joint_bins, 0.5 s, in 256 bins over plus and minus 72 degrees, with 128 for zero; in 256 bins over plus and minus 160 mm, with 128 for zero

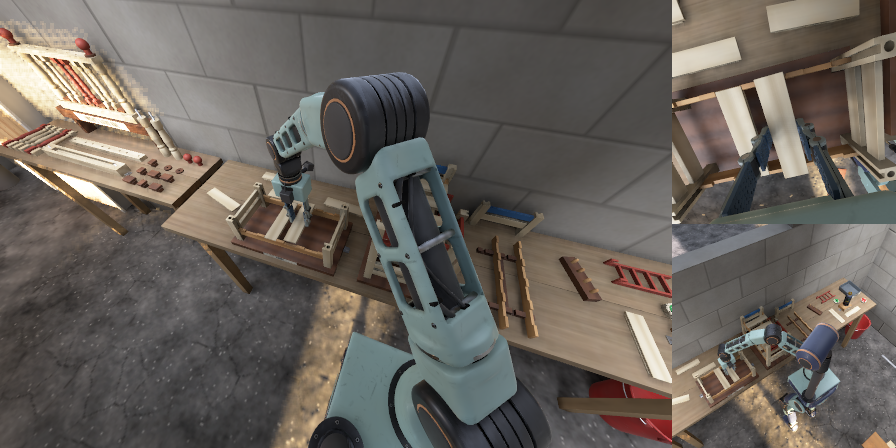R joints -46 46 8 82 -7 52 53, 396 447 112, 0 -1 -100, 5 -100 1, 43. Torso joints 405. Base. Camera -10 162 713, 57 21 -80, 35 -94 0

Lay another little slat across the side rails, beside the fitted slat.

127 130 127 129 128 125 131 61 128 128 128 128
